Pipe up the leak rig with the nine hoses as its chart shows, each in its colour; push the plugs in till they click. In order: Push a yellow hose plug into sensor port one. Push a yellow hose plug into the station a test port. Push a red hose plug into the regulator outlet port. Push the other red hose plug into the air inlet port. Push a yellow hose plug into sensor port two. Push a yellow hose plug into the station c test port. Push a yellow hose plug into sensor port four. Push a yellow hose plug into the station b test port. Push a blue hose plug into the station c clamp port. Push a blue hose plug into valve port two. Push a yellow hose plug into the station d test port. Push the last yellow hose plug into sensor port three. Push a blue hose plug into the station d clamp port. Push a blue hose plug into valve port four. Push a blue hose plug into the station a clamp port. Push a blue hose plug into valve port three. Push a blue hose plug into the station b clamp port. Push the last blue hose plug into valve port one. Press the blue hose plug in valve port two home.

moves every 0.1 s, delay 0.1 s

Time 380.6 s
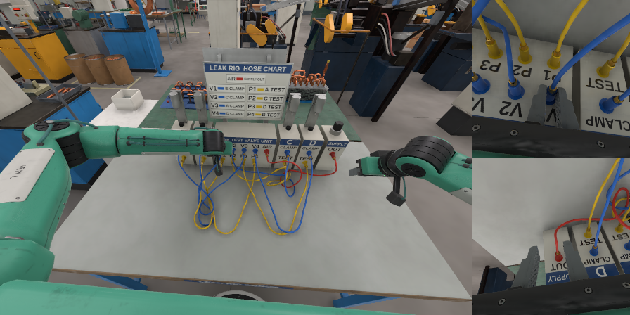C545 R601614343503587550400500507034e658572243 L482630391504577563400500507014e393567329

hold
L499499498
L499499499500500500517
hold
hold
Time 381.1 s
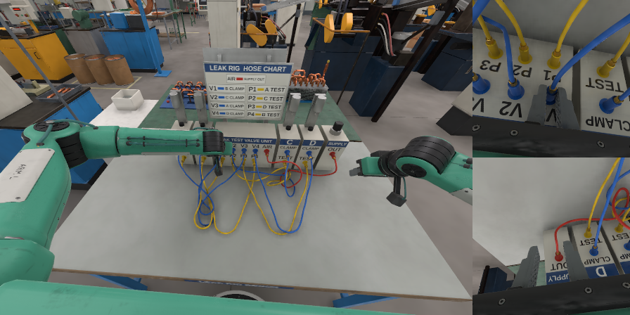C545 R601614343503587550400500507034e658572243 L482631391504577563400500507028e393567329

L499500499
R500499499500499500510 L499499499
R502497501500495500500 L499494495
R506494503501489500500 L498488490500501500513
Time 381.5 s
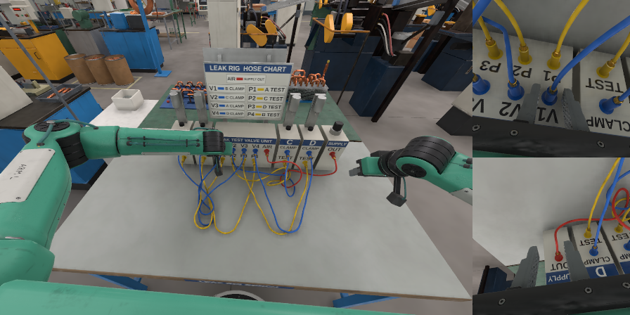C545 R601614343503587550400500506044e658572242 L482630391504577563400500507031e393566329

R511490505502479500500 L492481485500504500500
R517486506502470500500 L485477482500508500500e475483488
R520483508502464500500 L475475481499513500500
R522482509503461501500 L468476483499518500500
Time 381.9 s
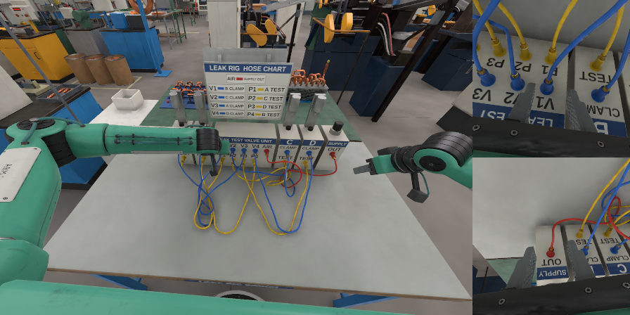C545 R607610346486586549404500473044e659565236 L478623385509577563401500515044e383560324

R523482510503459501500 L461479486498522500500
R524481509503457501500 L455482488498526500500
R523482507502459502500 L452483488498528500500
R521485505502464502500 L451483488499529500500
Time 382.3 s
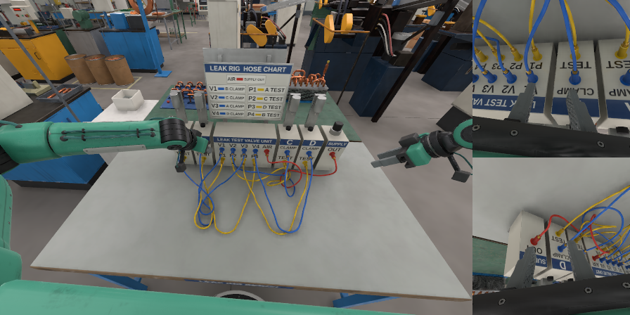C545 R617603350458584535435500424044e659568241 L462615379528579555411500546044e361555306

R517487504502470501500 L451482488499529500500
R512491502501478500500 L450482488499528500500
R507494501500486500500 L450482488499529501500
R503497500500493500500 L448482487499530501500e484501470
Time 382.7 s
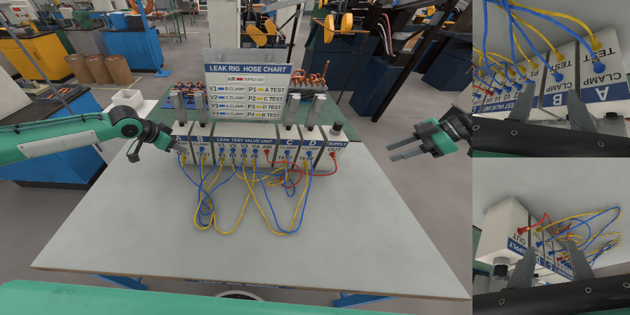C545 R624599352445582518469500405044e656573251 L441608374547580538437500578044e348554287

L447482486499530501500e489499477
L451482487499528501500
L459485489499524501500
L470490492499518501500
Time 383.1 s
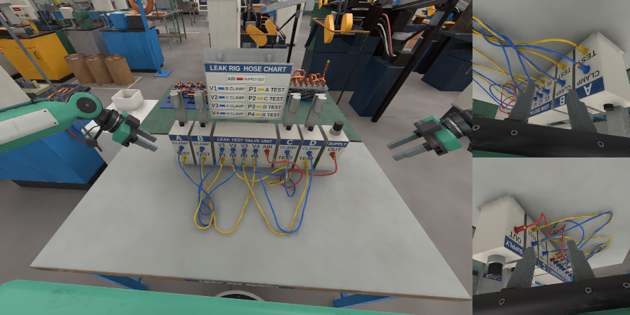C545 R625598352445582516472500404044e656573252 L421600370556581516473500596044e344553279

L480494494499511501500
L491497497500505501500
L497499498500502501500
hold
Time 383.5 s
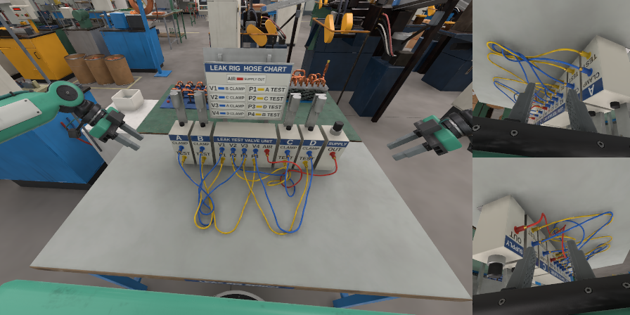C545 R625598352445582516472500404044e656573252 L414598368557582508487500599044e344554279

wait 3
L500499499
hold
hold
L507501501500496500487
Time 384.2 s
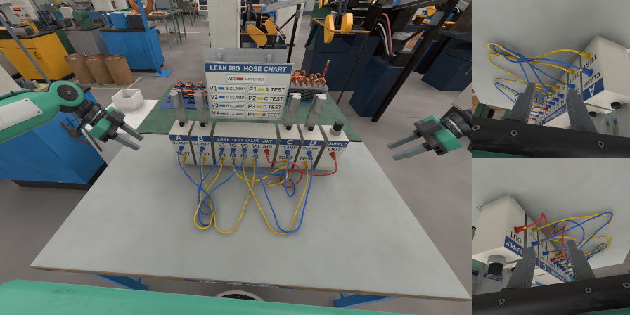C545 R625598352445582516472500404044e656573252 L414598368557582507487500599044e344554279

L516503503500492501500
L530506506500486501500
L541509508500481501500
L552512510500475502500e512492524
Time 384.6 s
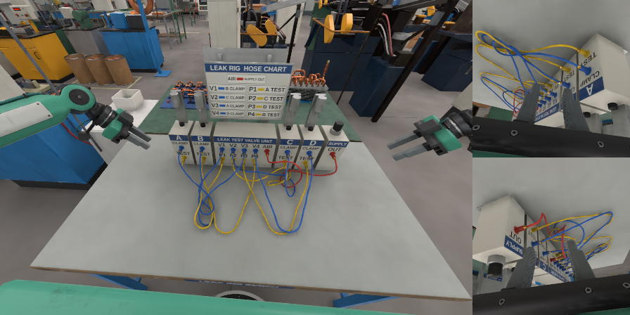C545 R625598352445582516472500404044e656573252 L428602371553583519465500594031e345553283

L558514512499471502500
L562513512499470502500
L562515512499470501500
L562514512499469501500
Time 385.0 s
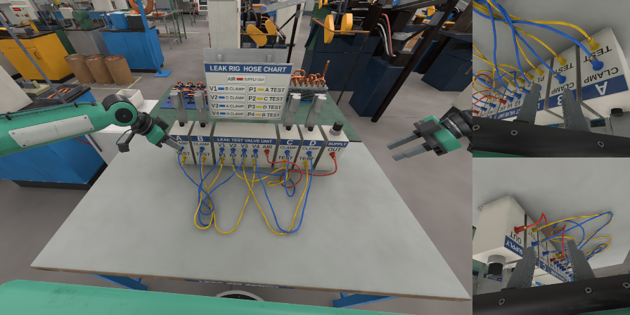C545 R625598352445582516472500404044e656573252 L453608376538585538429501571031e355550299

L561515511499469501500e553493558
L561514511499469502500e561496558
L559514511499469501500e570499555
L556515511499471501500
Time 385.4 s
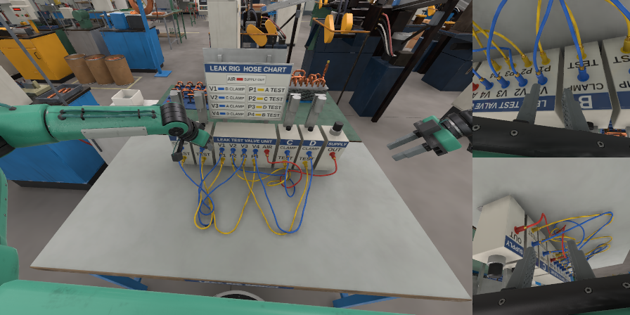C545 R625599352445582516472500404044e656573251 L476614381520586547408500539031e380548322

L549517511499474501500
L538517510499480500500
L526515509500486500500
L513512507500492500500
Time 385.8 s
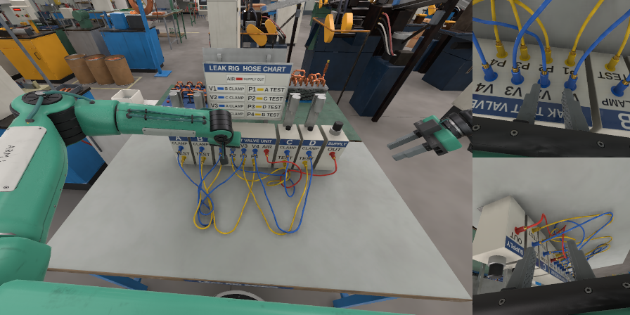C545 R624598352445582516472500404044e656573251 L493621385504587550400499508031e402552333

L505509504
L500505502
hold
hold
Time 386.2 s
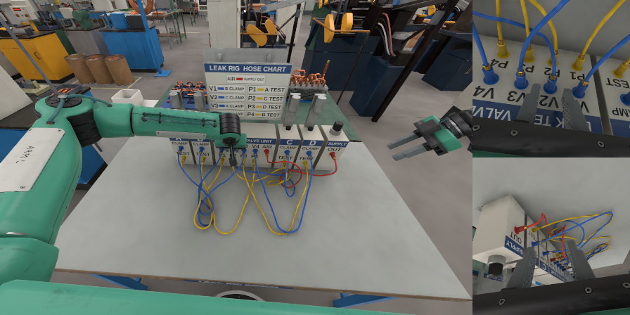C545 R624598352445582516472500404044e656573251 L494624387503587550400500507031e405554334

hold
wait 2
L497499499
hold
hold
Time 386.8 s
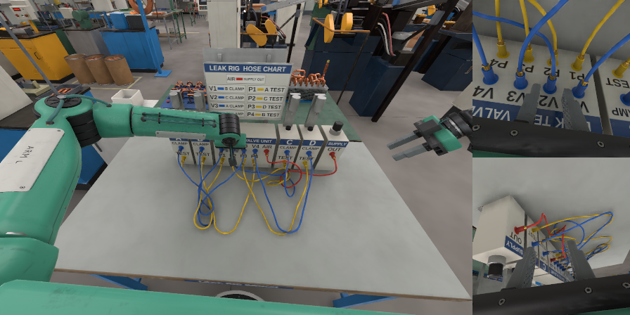C545 R624598352445582516472500404044e656573251 L494624387503587550400500507031e405554334

hold
L500502501
L500506503500500499500e503501501
L500510504
L500512505
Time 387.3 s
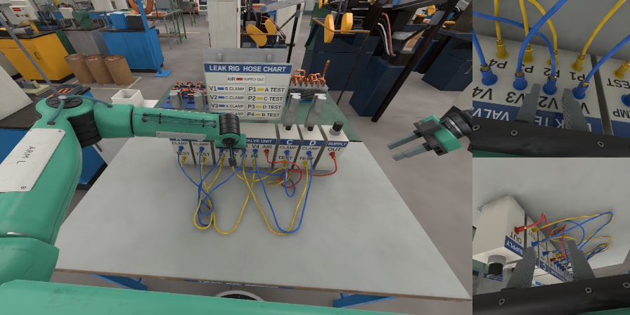C545 R624598352445582516472500404044e656573251 L494626388504587550400500507031e406554335

L500511504
L499509504
L499506503
L500504502
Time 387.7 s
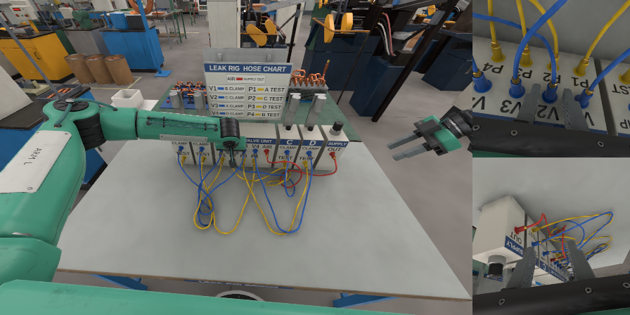C545 R624598352445582516472500404044e656573251 L494630390504587550400500507031e407557335

hold
hold
hold
L498499499500500500469
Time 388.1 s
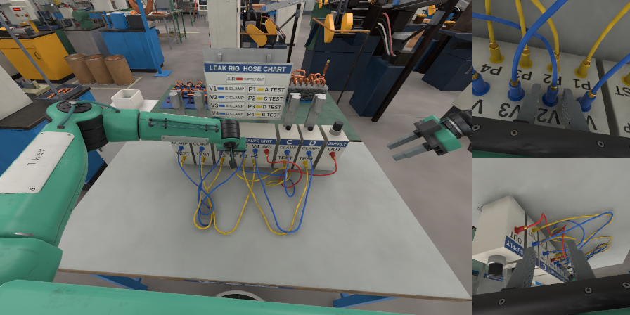C545 R624598352445582516472500404044e656573251 L495631390504587550400500507031e407557335

hold
L499499499
hold
hold
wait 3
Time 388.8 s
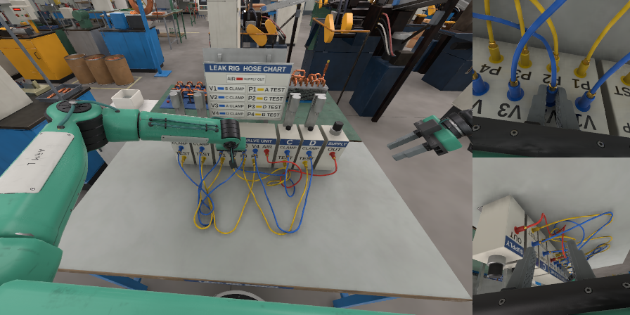C545 R625598352445582516472500404044e656573251 L495631391503587550400500507014e407557335

L500499499
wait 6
L500499503
L501499507
R499499499 L501499509
L500499507
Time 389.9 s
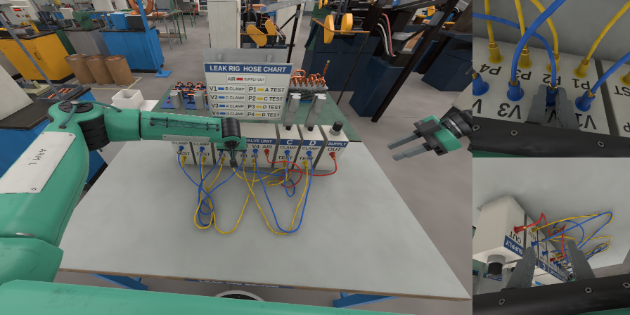C545 R625598352445582516472500404044e656573252 L495631392503588548400500507014e409558336

L500500503
L500500498
hold
L500499498
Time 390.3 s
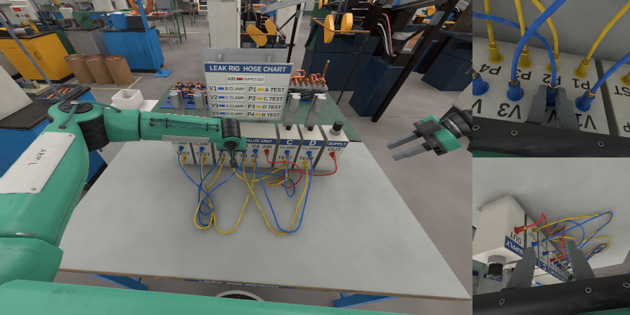C545 R625598352445582516472500404044e656573251 L495631391503587550400500507014e408558335

L500499498
hold
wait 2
L500499499501500499516
hold
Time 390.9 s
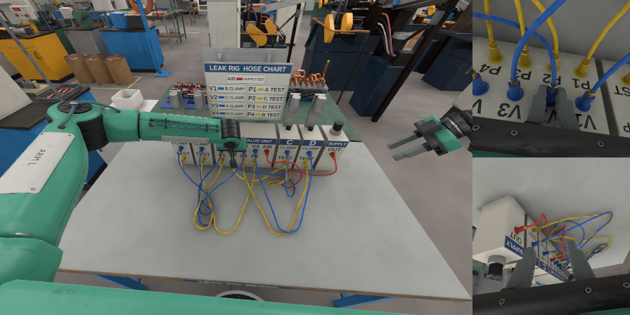C545 R625598352445582516472500404044e656573251 L495631391503587550400500507015e407558335

L500499499500501500500
hold
L499498499500500500500
L498494496
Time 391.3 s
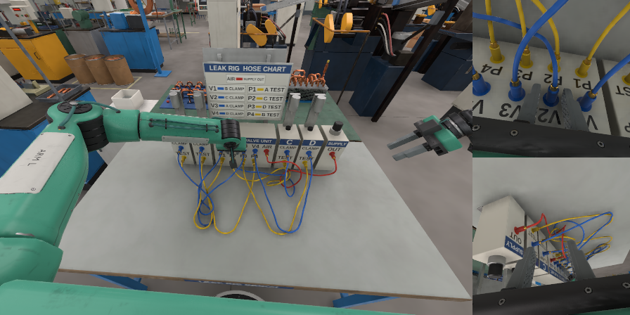C545 R624598352445582516472500404044e656573251 L495631391504587550400500507030e407558335

Re499501503 L497487492500500500514e497491499
L491480488500503500500e488486496
L484475485501507500500
L472474484501513499500
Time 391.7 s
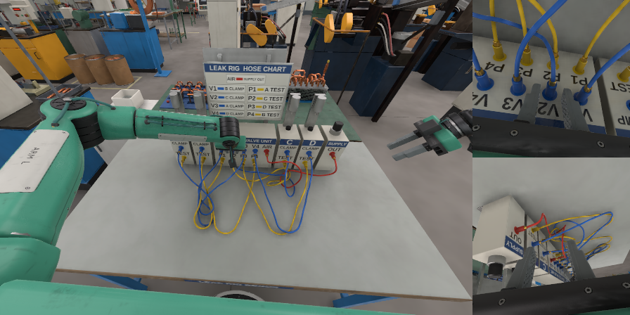C545 R624598352445582516472500404044e656573251 L491624386506586550401500512033e401553333

L462475484501518499500
L453479486501522499500e441490468
L448482487501525499500e440490461
Re500498501 L445484488501527499500
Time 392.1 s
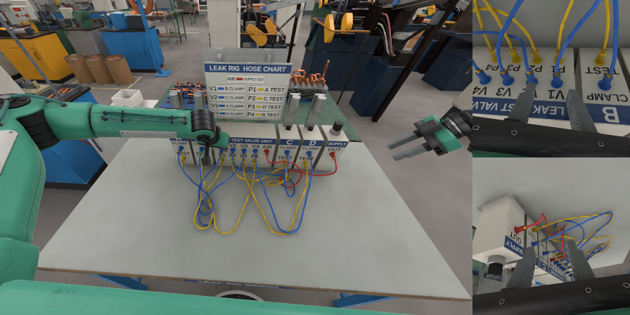C545 R624598352445582516472500404044e656573251 L477616381519585548407500536044e378548320

L445484488502527499500
L445484488502527499500
L445485487501527499500
L444485488501527498500
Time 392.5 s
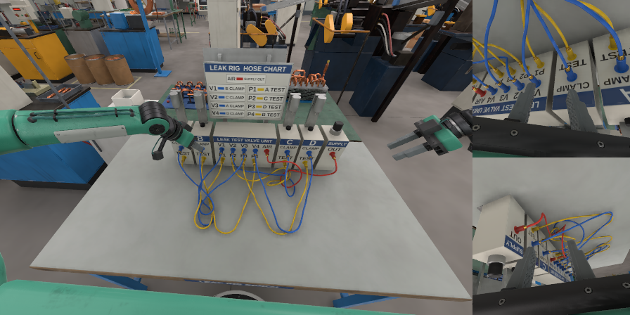C545 R625598352445582516472500404044e656572251 L454609377537584539428500569044e356549300

L444485487501527498500
L444485487501527499500
L446485487501527499500e485504472
L451486488501525498500e490503480
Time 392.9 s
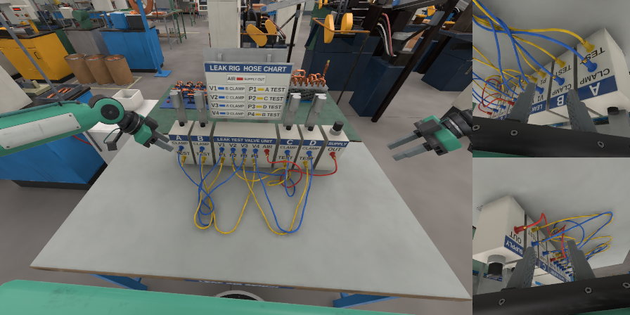C545 R625598352445582516472500404044e657572251 L431603372551583523458500591044e346552284

L458488489501521499500e493501485
L469492491500516500500
L480494494500510500500
L490497497500505500500
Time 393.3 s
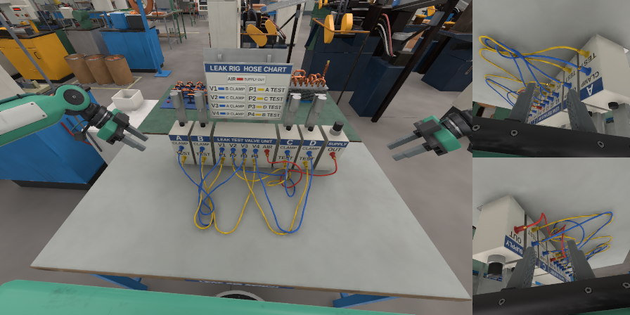C545 R625598352445582516472500404044e657572251 L415599368557581509484500599044e344553279

hold
hold
hold
hold
hold
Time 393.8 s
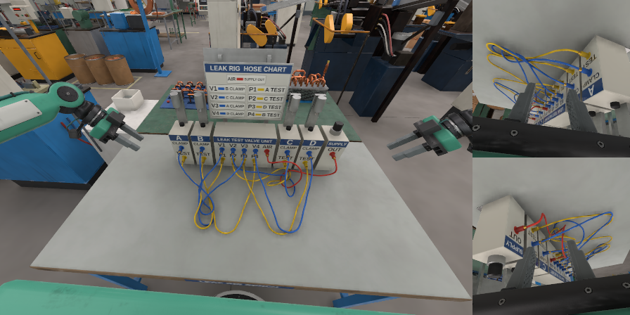C545 R625598352445582516472500404044e657572251 L414599368557582508487500599044e344553278

L501500499
hold
hold
hold
hold
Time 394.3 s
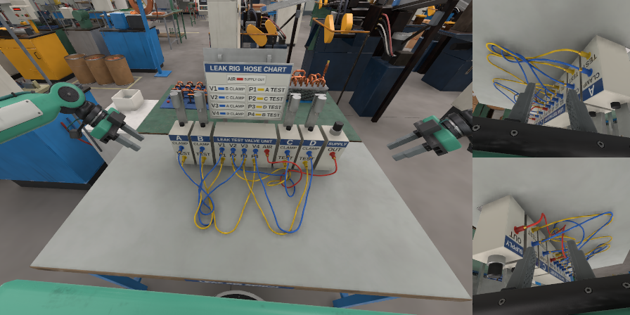C545 R625598352445582516472500404044e657572251 L414599368557582508487499599044e344553279

hold
hold
hold
hold
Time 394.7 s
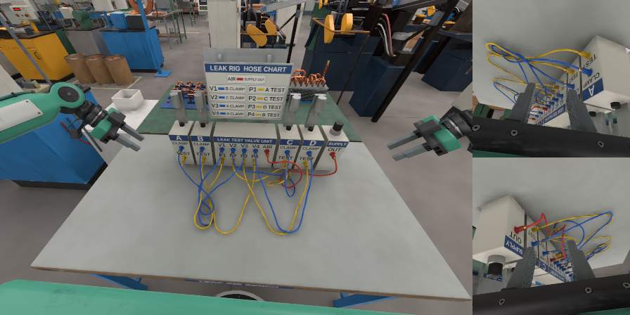C545 R625598352445582516472500404044e657572251 L414599368557582508487500599044e344553279

hold
